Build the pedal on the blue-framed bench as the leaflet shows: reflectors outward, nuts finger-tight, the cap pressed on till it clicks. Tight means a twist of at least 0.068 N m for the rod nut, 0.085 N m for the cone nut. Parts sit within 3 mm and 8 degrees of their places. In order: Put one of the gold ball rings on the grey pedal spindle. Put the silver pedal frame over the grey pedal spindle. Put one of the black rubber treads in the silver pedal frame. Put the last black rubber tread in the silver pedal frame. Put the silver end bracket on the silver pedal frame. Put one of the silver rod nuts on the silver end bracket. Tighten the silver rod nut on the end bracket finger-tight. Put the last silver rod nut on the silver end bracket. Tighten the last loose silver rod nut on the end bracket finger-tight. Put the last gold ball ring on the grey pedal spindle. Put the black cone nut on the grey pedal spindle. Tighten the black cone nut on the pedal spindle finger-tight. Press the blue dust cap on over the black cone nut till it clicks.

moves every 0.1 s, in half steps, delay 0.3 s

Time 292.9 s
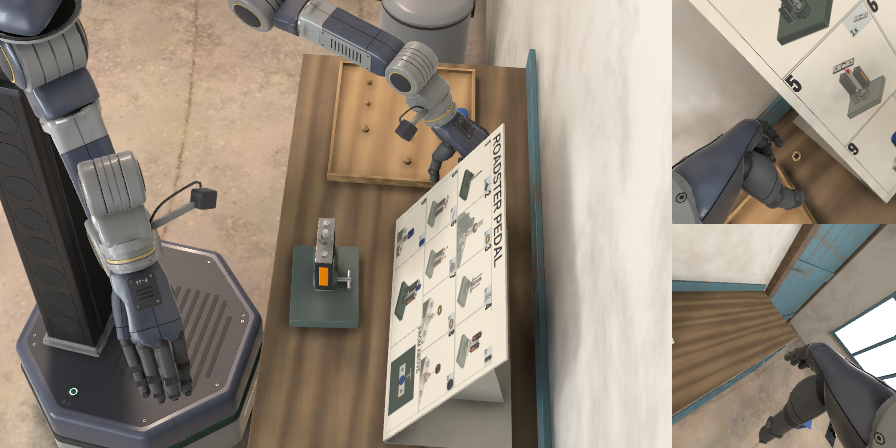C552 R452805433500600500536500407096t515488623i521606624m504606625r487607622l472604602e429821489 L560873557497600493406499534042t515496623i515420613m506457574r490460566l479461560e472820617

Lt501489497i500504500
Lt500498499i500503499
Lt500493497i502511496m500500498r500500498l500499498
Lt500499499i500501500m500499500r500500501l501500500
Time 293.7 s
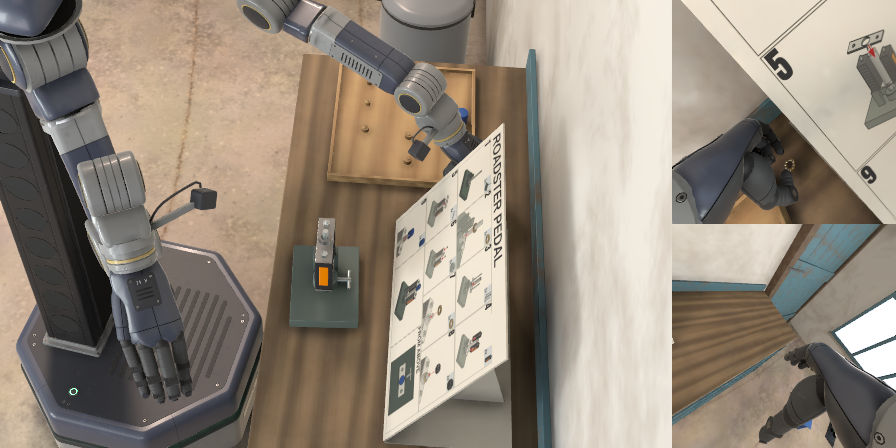C552 R452805433500600500536500407096t515488623i521606624m504606625r487607622l472604602e429821489 L563880555497600491405500530015t516476606i518435606m506456573r490460566l479461559e476816613

L496520502t500499500
L498514500
hold
hold
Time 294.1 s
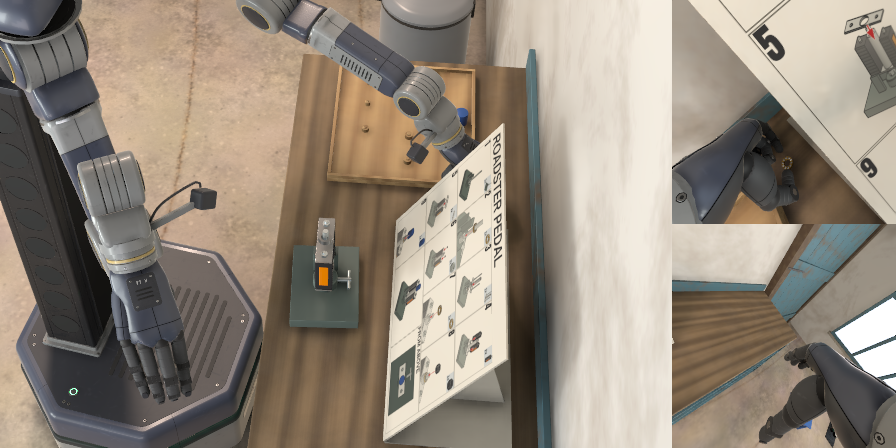C552 R452805433500600500536500407096t515488623i521606624m504606625r487607622l472604602e429821489 L563883555497599490405501531015t517475607i517432608m506457574r490460566l478461560e476816613

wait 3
Lt500495500i500505500
hold
Li500505500
Lt500498500i500505500
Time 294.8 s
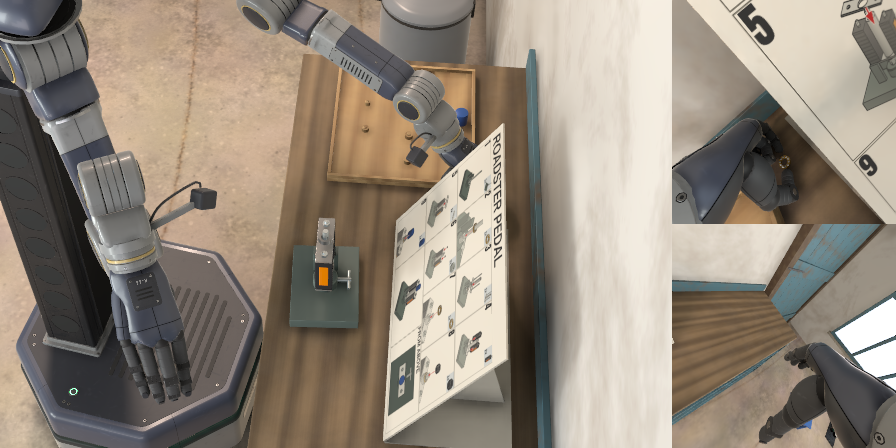C552 R452805433500600500536500407096t515488623i521606624m504606625r487607622l472604602e429821489 L563884555497599490405501531015t517475607i517432608m506457574r490460566l478461560e476816612

Li500505500
Lt500498500i500505500
Lt500500499i500501499
Lt501498498i501503498m500500498r500500498l501500498
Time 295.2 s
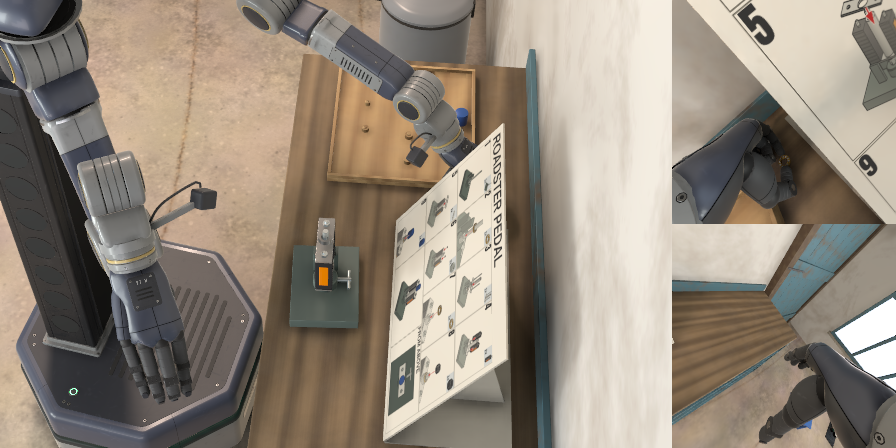C552 R452805433500600500536500407096t515488623i521606624m504606625r487607622l472604602e429821489 L563884555497599490405501531007t517470607i518438608m506457574r490460566l478461560e476816612

Lm500500497r500500497
Lt501496499i501504499m500500497r500500497l500500497
Li501505498m500500497r500500497
Lt500495498i501506497m500500497r500500497l500500498
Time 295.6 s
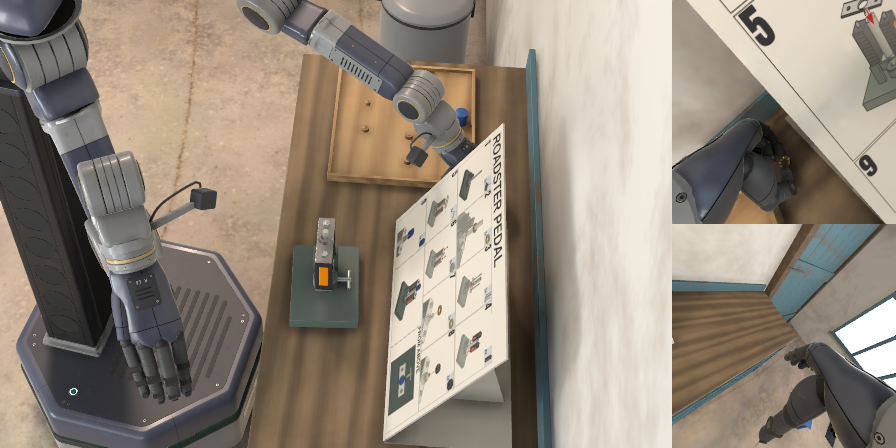C552 R452805433500600500536500407096t515488623i521606624m504606625r487607622l472604602e429821489 L563884555497599490405501531006t518469606i518440608m506457573r490460565l479461559e476816612

L498492502i501507497m500500497r500500497l501499498
L498470502i501506497m500500497r500500497l501499498
L498458502t499496498i500505498m500500497l501499498
L498472502m500500497r500499498l500500498
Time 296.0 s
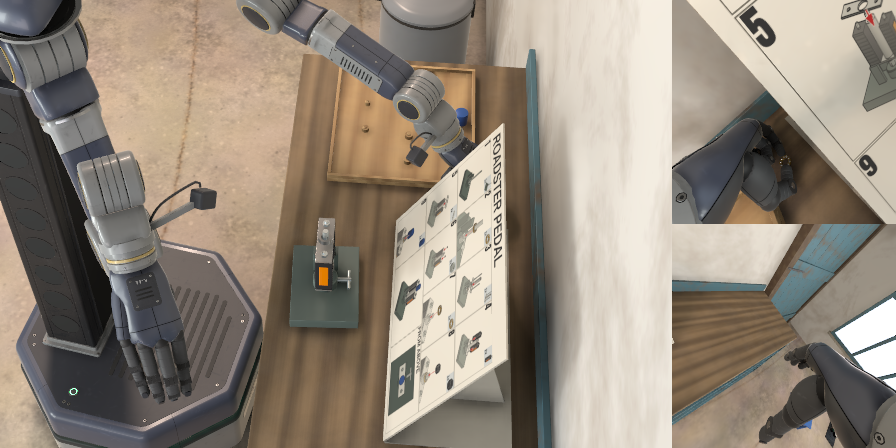C552 R452805433500600500536500407096t515488623i521606624m504606625r487607622l472604602e429821489 L563884555497599490405501531005t518469607i519439608m506457569r490460561l479461556e476816612

Lr500499498l500500498
Lm500499498l500499498
hold
Lt500497498i501506497m500499499r499499499l500499499
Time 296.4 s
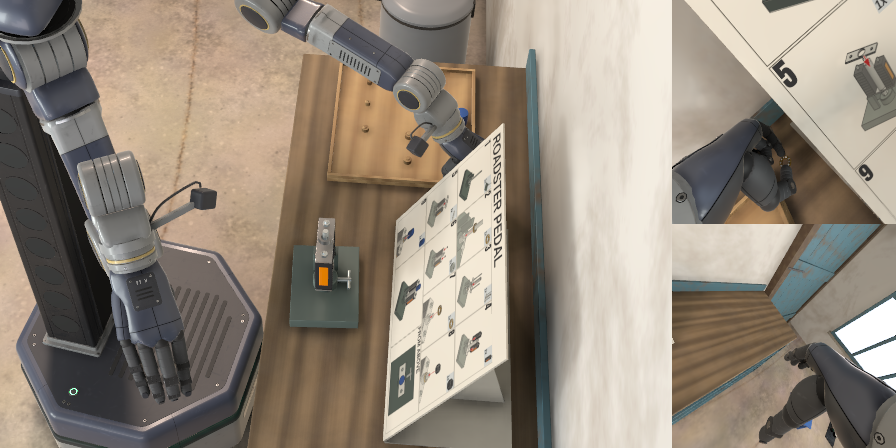C552 R452805433500600500536500407096t515488623i521606624m504606625r487607622l472604602e429821489 L563878555497599490405501531005t518468607i518439608m506457565r490459558l479460553e475817614

L496498502
L478482507
L457460516
L437444521t500496498r500499500
L427436522500498500500t500495497i501507496m500500499r500499499
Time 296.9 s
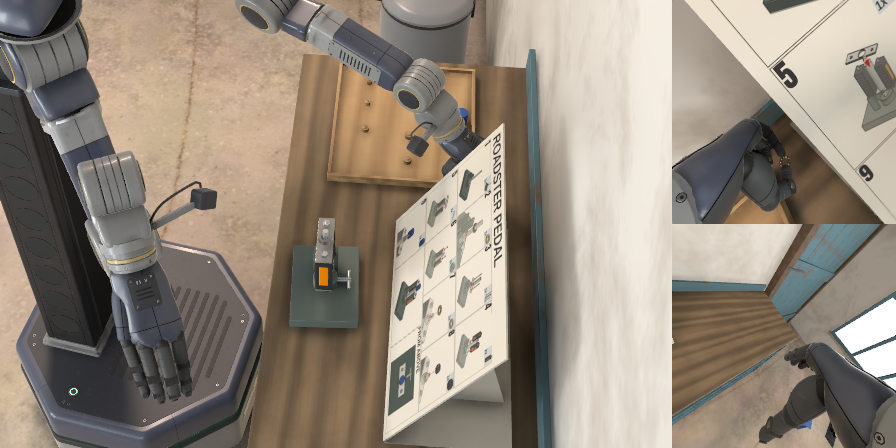C552 R452805433500600500536500407096t515488623i521606624m504606625r487607622l472604602e429821489 L562878555497599490405501531006t518469607i518439608m506455564r490458557l478458552e475817614

L421434516500496502500t500494497i501508496
L418436508500492504500t501493496i502509495
L418436498500488504500t501492496i502510495
L417438489500486504500t500491495i502511494
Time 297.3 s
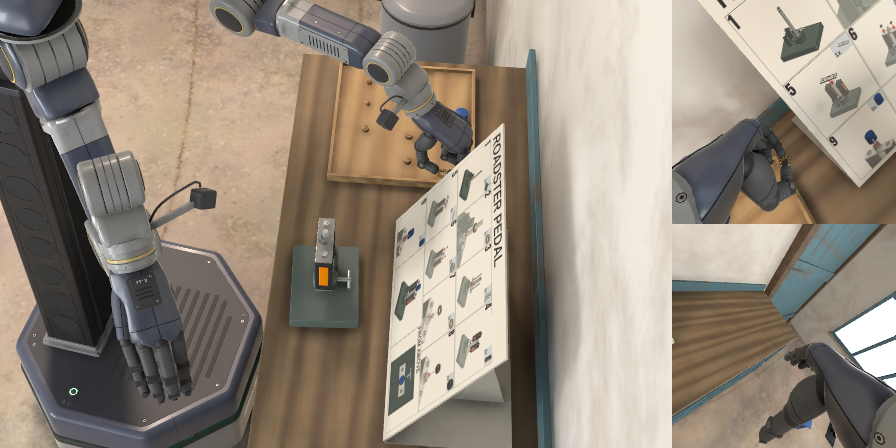C552 R452805433500600500536500407096t515488623i521606624m504606625r487607622l472604602e429821489 L549865559498599489405501530006t518469607i518439608m506455563r490458556l478458551e464824619

L417440483500482504500
L415440477500480504500
L418442466500482504500
L421448454498484504500
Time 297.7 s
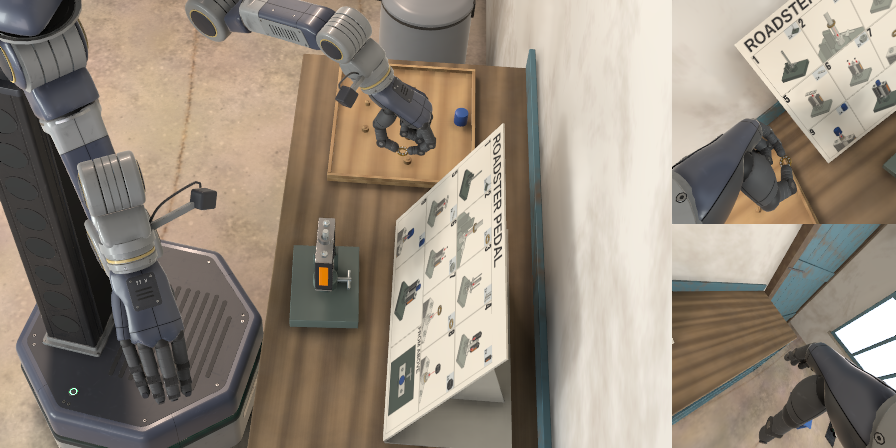C552 R452805433500600500536500407096t515488623i521606624m504606625r487607622l472604602e429821489 L531851558497599489402500520006t518469607i518440608m506455563r490458556l478458551e453828620

L431458440500486502500e538488470
L442468425500488502500
L455480412500492502500
L467490404500496502500
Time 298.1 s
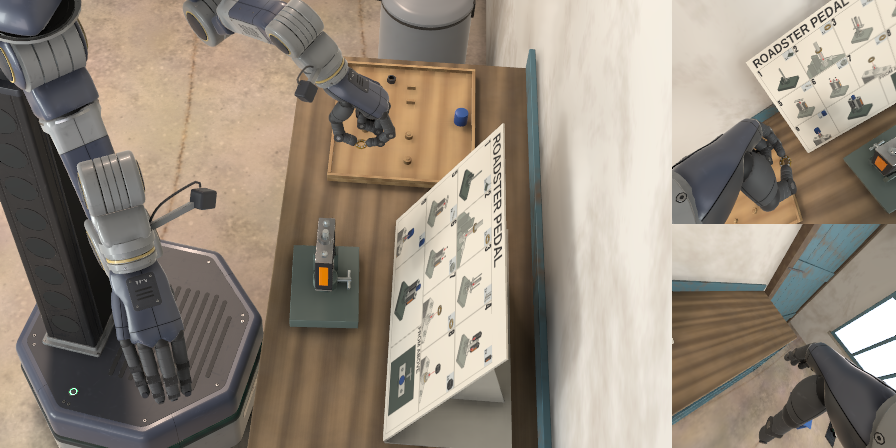C552 R452805433500600500536500407096t515488623i521606624m504606625r487607622l472604602e429821489 L513839550497599488400498507006t518469607i518440608m506455563r490458556l478458551e452828617

L475498401
L479502403
L483508417
L487514437
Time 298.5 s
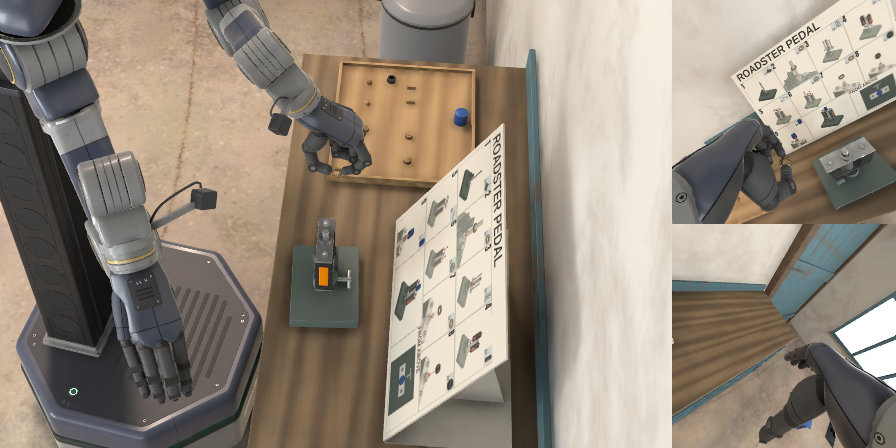C552 R452805433500600500536500407096t515488623i521606624m504606625r487607622l472604602e429821489 L504836527497599488400497501006t518469607i518440608m506455563r490458556l478458551e464821601

L492524462
L497532484
L498524498t500492496i502510495
Lt500495497i502507496m500499499r500499499l500500499
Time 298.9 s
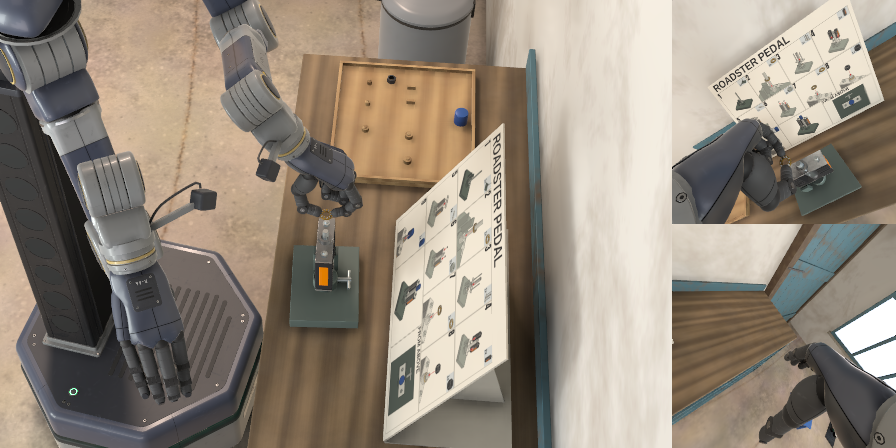C552 R452805433500600500536500407096t515488623i521606624m504606625r487607622l472604602e429821489 L501839511496599488400497501006t518469607i518440608m506455563r490458556l478458551e466816591

L498500502t499497498i501506497m500499500r500499500
hold
Lm500500501l501500501
L500502502498500498500t500497498
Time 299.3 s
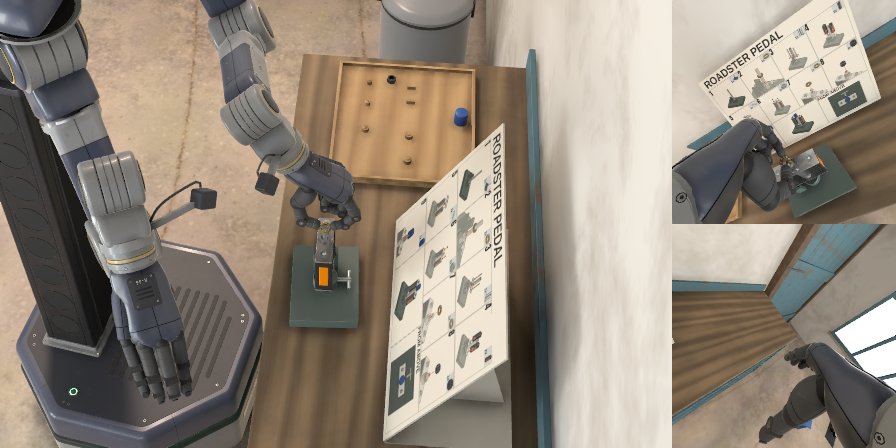C552 R452805433500600500536500407096t515488623i521606624m504606625r487607622l472604602e429821489 L501843511496599488400497501006t518469607i518440608m506455562r490457556l478458551e465817591

L500506504496502496500
L500510504
L498512502
L498512502
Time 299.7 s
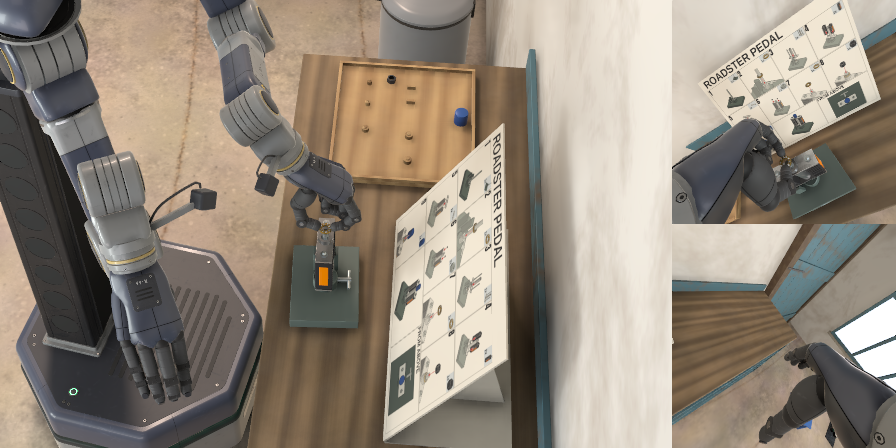C552 R452805433500600500536500407096t515488623i521606624m504606625r487607622l472604602e429821489 L501843511497599487400497502006t517469607i518440608m506455563r490457556l478458551e465817592

L498512502
L498510502
L498510502
L498506504
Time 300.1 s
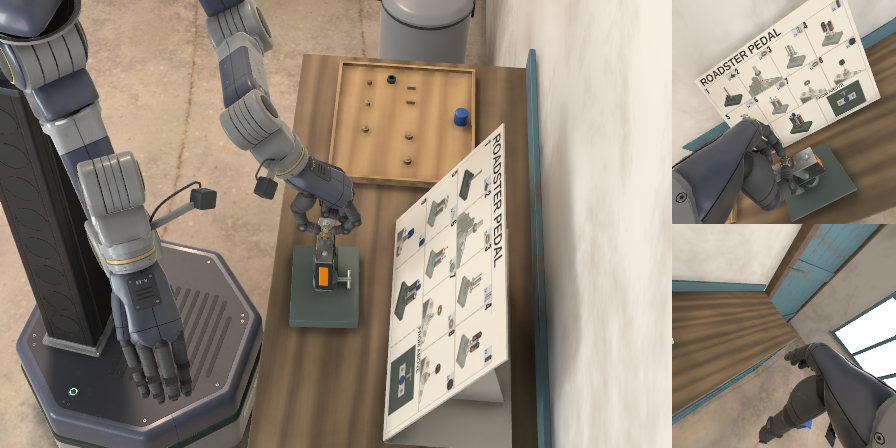C552 R452805433500600500536500407096t515488623i521606624m504606625r487607622l472604602e429821489 L501847511498599486400498502006t518469607i518440608m506455563r490457556l478458551e464818593

hold
hold
hold
hold
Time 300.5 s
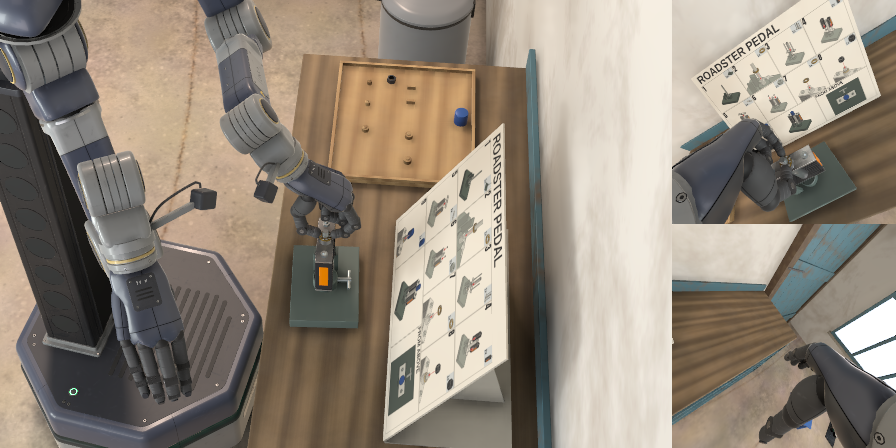C552 R452805433500600500536500407096t515488623i521606624m504606625r487607622l472604602e429821489 L501848511498599486400498502006t518469607i518440608m506455563r490457556l478458551e464819594

Lt500498499i501504498
Lt500499500i500501500
Lt500501500i500499500
Lt500503500i500497500
Lt500505501i500496500
Lt500506501i499493500m500501502r500501501l500501501
Lt499503499m500501505r500501502l500502504
Li499497499m500502507r500501503l500501503
L500488504500498498500t500499499m500501507r500502507l501502504
L503464512t500499500m500500505l501501505
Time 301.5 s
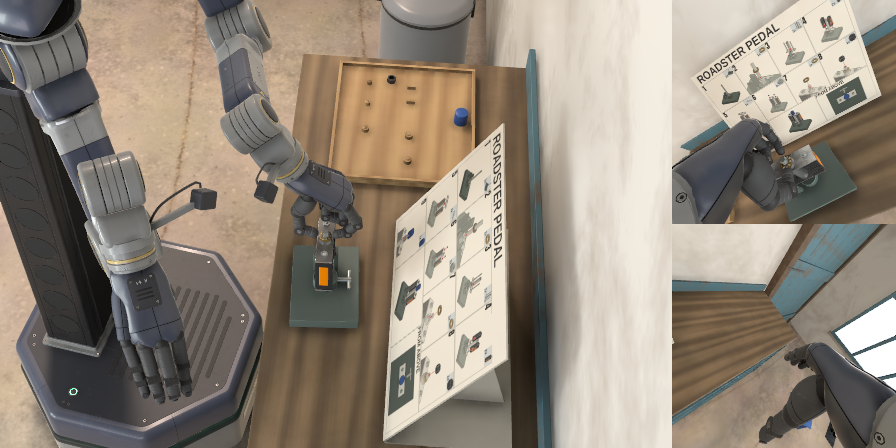C552 R452805433500600500536500407096t515488623i521606624m504606625r487607622l472604602e429821489 L501848511498599486400498502013t518473608i518435609m506455564r490457557l478459552e464819594

L506456532500496500500m500500503r500500503
L514480565502490500500m500500502r500500502l500500502e500512534
L519508589502484500500l500500501e489524555
L521520595500484500500
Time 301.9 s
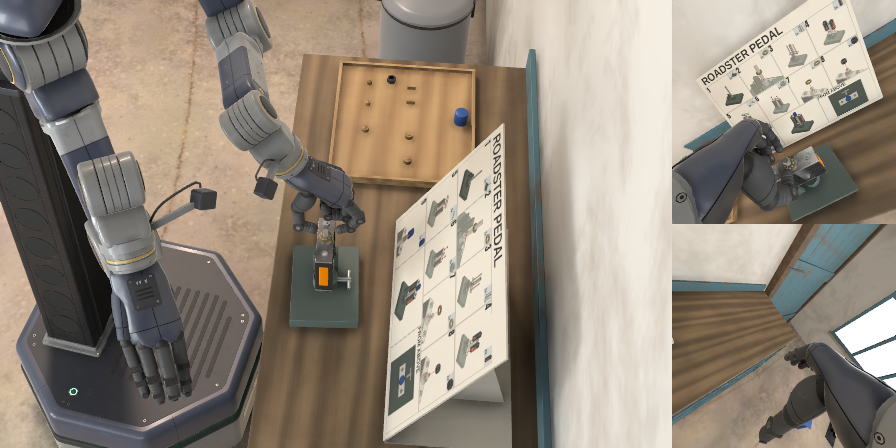C552 R452805433500600500536500407096t515488623i521606624m504606625r487607622l472604602e429821489 L502843513499599486400499501014t517474606i517432608m506457573r490459564l479461558e464819595

L521524595502484500500r500501501
L521524595502484500500
L521524593502484500500r500500501
L521526593502484500500
